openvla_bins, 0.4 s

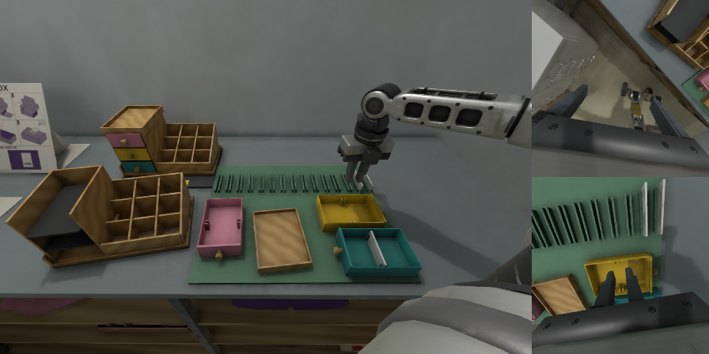R 236 2 582, 0 75 66, 100 -6 8, 19. L -474 98 167, 0 75 66, 87 -33 37, 110. Base. Head -30 41. Camera 1342, 0 -75 -66

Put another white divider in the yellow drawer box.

165 102 179 128 140 138 44 128 128 128 128 128 128 255 128 128 128 128 128
